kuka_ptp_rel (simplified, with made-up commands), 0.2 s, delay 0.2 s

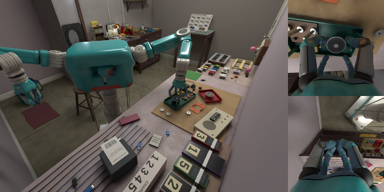R joints 105 90 -84 124 113 -88 -33, 369 -318 177, 0 1 -100, 3 100 1, 5, tips 0 -9 124, 9 0 124, 0 9 123, -9 0 123. L joints 63 110 -67 123 -78 73 20, 336 468 70, 1 -1 -100, 99 -14 1, 63, tips 0 38 123, 38 0 123, 0 -38 123, -38 0 123. Torso joints 338. Base. Camera 984 138 598, -79 13 -60, 18 98 -2

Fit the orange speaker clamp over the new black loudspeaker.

R: PTP_REL {A1 0.00, A2 -0.06, A3 -0.01, A4 -0.04, A5 0.00, A6 -0.01, A7 0.02}
R: GRIP(4.1)
L: PTP_REL {A1 1.44, A2 0.83, A3 1.82, A4 -1.67, A5 2.37, A6 3.17, A7 -1.78}
L: GRIP(32.4)
L: SET_thumb({thumb_x 0.0, thumb_y -6.2, thumb_z 0.1})
L: SET_index({index_x -5.3, index_y 0.0, index_z 0.1})
L: SET_middle({middle_x 0.0, middle_y 5.3, middle_z 0.1})
L: SET_ring({ring_x 5.5, ring_y 0.0, ring_z 0.1})
